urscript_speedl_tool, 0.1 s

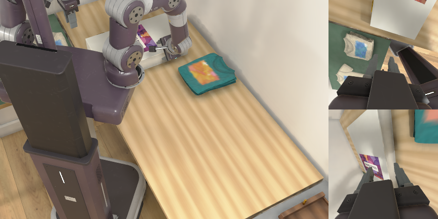R -8 1186 1286, -32 72 62, 32 69 -64, 60. L -378 1053 1309, 0 100 0, 54 0 -84, 32. Base. Camera 1313, 0 78 63, 100 0 0

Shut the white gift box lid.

speedl(in_tool([-0.001, -0.033, -0.057, -0.17, 0.02, 0.02]), a=5) # right
rq_move(81) # right
speedl(in_tool([0.000, 0.000, 0.000, 0.00, 0.00, 0.00]), a=5) # left
rq_move(167) # left
set_base([0.000, 0.000, 0.00])
